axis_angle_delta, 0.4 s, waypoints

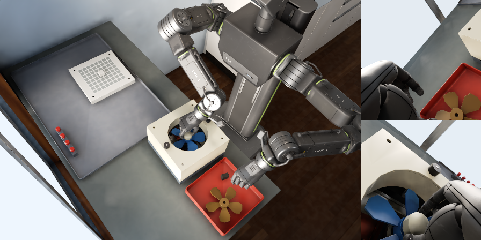R 481 61 120, -1 -1 -100, 94 -33 0, 18, tips 15 18 105, 12 61 106, 6 38 53, -8 36 47, -18 35 42. L 502 329 206, 0 0 -100, -97 25 0, 24, tips 12 -14 104, 12 -65 105, 6 -37 62, -8 -34 55, -18 -33 50. Base. Camera 920 417 1138, -39 -36 -85, -73 68 5

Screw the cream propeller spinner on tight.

right position: 0.0 0.0 0.1; rotation: 0.01 0.01 1.00 59.5; gripper: 2.7; thumb: -0.2 -0.6 0.0; index: 0.0 0.5 0.0; middle: 0.0 -0.1 0.5; ring: 0.0 -0.2 0.3; little: 0.0 -0.1 0.2
left position: 0.0 -0.1 0.0; rotation: 0.96 0.29 0.03 0.1; gripper: 2.5; thumb: 0.0 0.0 0.0; index: 0.0 -0.1 0.0; middle: 0.0 0.0 0.0; ring: 0.0 0.0 0.0; little: 0.0 0.0 0.0
base: 0.0 0.0 0.0
